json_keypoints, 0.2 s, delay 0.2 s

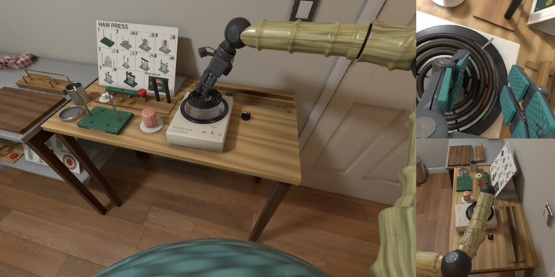R 803 -55 979, 15 47 -87, 95 -30 1, 51. Camera 129 -8 1400, 68 -6 -73, -9 -100 0
{"arm": {"points": [785.1, -111.2, 1083.7, 769.3, -44.3, 979.1, 837.4, -65.5, 979.6]}}

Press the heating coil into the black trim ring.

{"arm": {"points": [784.7, -111.6, 1061.1, 772.9, -46.7, 956.3, 831.9, -65.1, 956.4]}}
